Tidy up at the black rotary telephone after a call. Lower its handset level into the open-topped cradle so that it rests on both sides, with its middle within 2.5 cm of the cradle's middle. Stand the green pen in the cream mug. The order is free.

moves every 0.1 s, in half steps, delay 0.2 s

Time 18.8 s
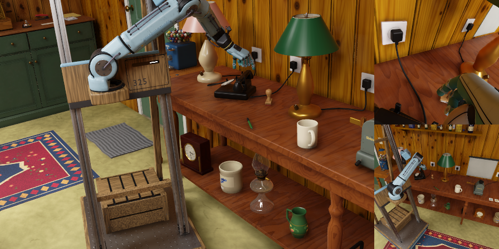C522 R558665820513595527590500457057t515497624i515594626m506544575r490540566l478539559e490568741

R491534372489482502500t500511484i500491485
R491532372489482502500t501510486i501491490
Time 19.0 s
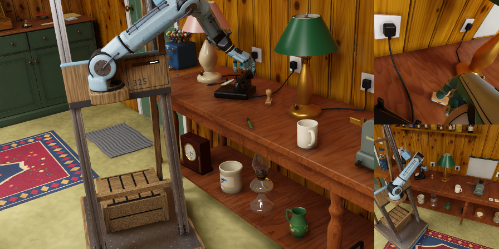C522 R558667811511596525592499461047t515503624i515586622m506544575r490540566l478539559e490565735

R491534372489482504500t501509492i501491496
R490534374489484504500t501510497i501490500
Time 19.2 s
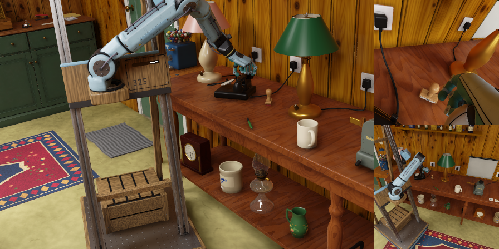C522 R557670800510597522594498466036t516511615i516580612m506544575r490540566l478539559e489563728

R491534372489484504500t501510499i501495500
R490534374489484502500t501509499i501495500
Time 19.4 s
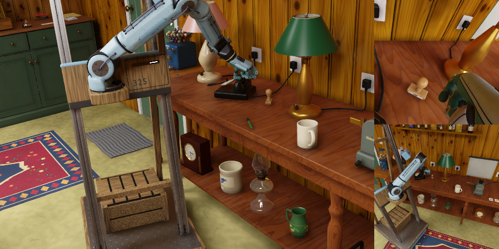C522 R556674786507598518596498472025t516518607i517573608m506544575r490540566l478539559e488561718

R491534372489482502500t500499499i501496498m500500499
R490534374489482502500t499493500i500499500e485500428
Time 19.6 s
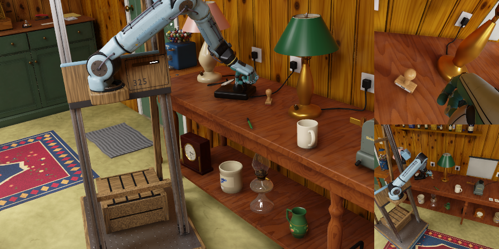C522 R556676778506598516597498476018t517523607i517569608m506544575r490540566l478539559e487561715

R491534372489482502500t500496500i500499500e483502426
R490534374489482502500t501503500e483506428
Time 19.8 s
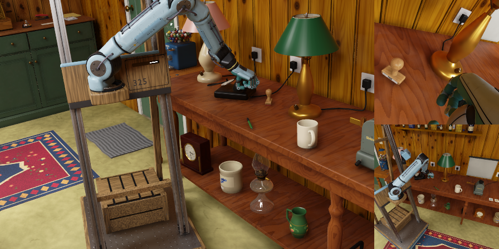C522 R555679767505599513598498481014t517526606i518567608m506544574r490540566l478539559e486560709

R492536377489484502500t501504500e484506432
R492542379489484502500t500505500e485512434
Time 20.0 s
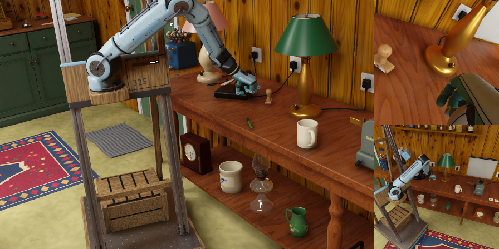C522 R554681756503599510599498487019t516521606i518567607m506544574r490540566l478539559e484560702

R492552385491484503500t500504499i501495499e492524433
R492562399491486503500t501511496i502489495m500500497r500500498l501500498e498538435
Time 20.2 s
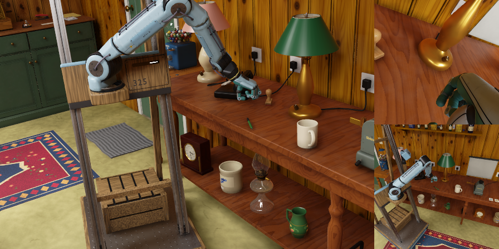C522 R554685743502600506600498493015t517525606i518566608m506544574r490540566l478539559e482562693

R493572417493488503500t500501500i499500500m500500501r500500501l501500500
R495572438494492501500r500500501
